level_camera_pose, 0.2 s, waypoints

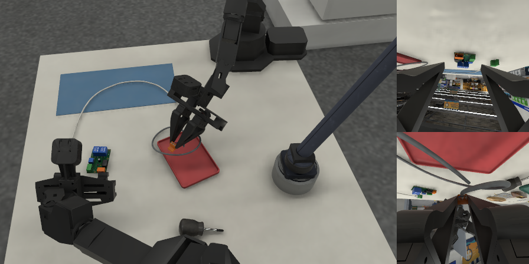R -48 656 502, -53 61 -59, 73 -2 -68, 14. L -233 689 433, 2 62 78, -100 3 0, 56. Camera 735, 0 78 63, 100 -1 0
R488664376447561441573498432014 L442672358502562578400503500056

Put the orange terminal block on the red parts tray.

R488670376448561441574498432004 L442663352502562579400502500056
